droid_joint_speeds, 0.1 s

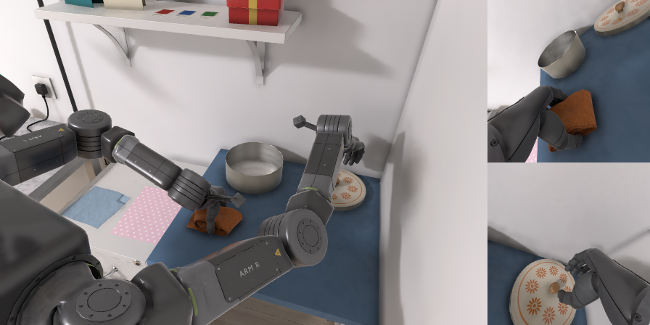R joints 81 20 -41 43 35 -63 17, 777 -289 92, 11 -1 -99, 99 -10 11, 40, tips 15 19 124, 21 75 126, 4 74 125, -13 75 122, -27 77 109. L joints 91 2 -97 96 46 -98 112, 479 -69 14, 2 0 -100, -95 -30 -1, 67, tips 15 -7 124, 21 -87 126, 4 -89 126, -12 -89 122, -27 -81 110. Torso joints 197. Base. Camera -32 -460 681, 69 41 -60, 52 -86 0

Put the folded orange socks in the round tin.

[0.00, 0.00, 0.00, 0.00, 0.00, 0.00, 0.00, 0.58, 0.000, 0.000, 0.000, 0.000, 0.000, 0.000, 0.000, 0.000, 0.000, 0.000, 0.000, 0.000, 0.000, 0.000, 0.000, 0.00, 0.00, 0.00, 0.00, 0.00, 0.00, 0.00, 0.41, -0.001, -0.018, -0.001, 0.000, 0.020, 0.000, 0.000, 0.014, 0.000, 0.000, 0.018, 0.000, -0.001, 0.012, 0.000, 0.000, 0.000, 0.000, 0.00]
